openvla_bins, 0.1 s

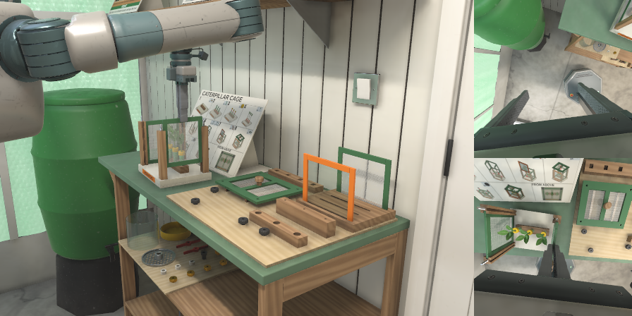R -176 -130 1355, 0 97 26, 50 23 -83, 5. L -772 -282 1471, 0 96 26, 86 14 -50, 128. Base. Camera 456, 0 -96 -26

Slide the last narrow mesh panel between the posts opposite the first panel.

128 134 130 128 128 128 0 128 128 128 128 128 128 255 128 128 128
